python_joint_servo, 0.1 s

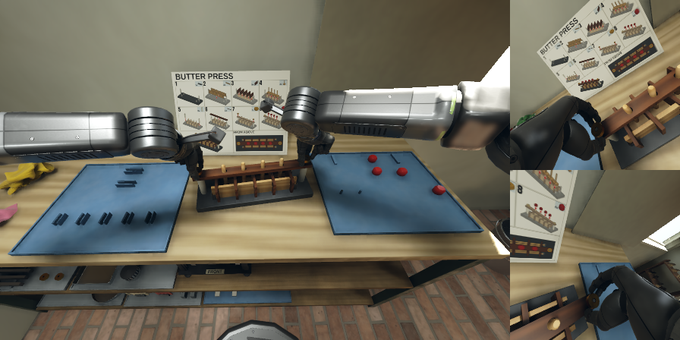R joints 117 19 -109 91 72 -88 108, 581 -93 121, -1 0 -100, 80 -60 0, 29, tips 14 24 125, 24 68 125, 6 68 125, -10 40 60, -21 40 55. L joints 124 51 -114 121 64 -74 87, 501 213 122, 0 -1 -100, -98 -22 1, 26, tips 16 -27 124, 24 -68 125, 6 -67 125, -10 -40 60, -21 -40 55. Torso joints 193. Base. Head 6 37. Camera 154 11 498, 69 8 -72, 10 -100 -1
right.servo_j([2.038, 0.324, -1.905, 1.580, 1.257, -1.537, 1.892])
right.gripper.move(0.029)
right.move_thumb(0.014, 0.024, 0.125)
right.move_index(0.024, 0.068, 0.125)
right.move_middle(0.006, 0.068, 0.125)
right.move_ring(-0.010, 0.040, 0.060)
right.move_little(-0.021, 0.040, 0.055)
left.servo_j([2.160, 0.898, -1.986, 2.116, 1.118, -1.291, 1.524])
left.gripper.move(0.026)
left.move_thumb(0.016, -0.027, 0.124)
left.move_index(0.024, -0.068, 0.125)
left.move_middle(0.006, -0.067, 0.125)
left.move_ring(-0.010, -0.040, 0.060)
left.move_little(-0.021, -0.040, 0.055)
torso.move(0.193)
base.move(0.000, 0.000, 0.000)
head.move(0.100, 0.648)

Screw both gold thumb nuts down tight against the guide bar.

right.servo_j([2.035, 0.488, -1.881, 1.714, 1.179, -1.257, 1.469])
right.gripper.move(0.028)
right.move_thumb(0.015, 0.025, 0.125)
right.move_ring(-0.010, 0.040, 0.062)
right.move_little(-0.021, 0.040, 0.057)
left.servo_j([2.138, 0.715, -1.966, 2.023, 1.218, -1.607, 2.014])
left.move_thumb(0.016, -0.026, 0.124)
left.move_middle(0.006, -0.066, 0.125)
left.move_ring(-0.010, -0.040, 0.061)
left.move_little(-0.021, -0.040, 0.054)
